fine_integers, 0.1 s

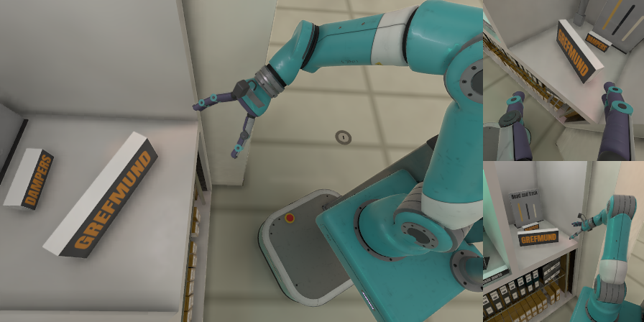R 337 -343 197, 81 4 -59, 20 -96 21, 106, tips 0 -63 122, 10 62 123, -10 62 123. Camera 441 -92 641, -23 -34 -91, -89 46 6
33746,-34305,19733,26800,4283,13809,10590,0,-6347,12229,967,6240,12327,-967,6240,12327

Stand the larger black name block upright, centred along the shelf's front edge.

38893,-35019,18681,26981,4968,12760,10590,0,-6342,12231,967,6235,12329,-967,6235,12329
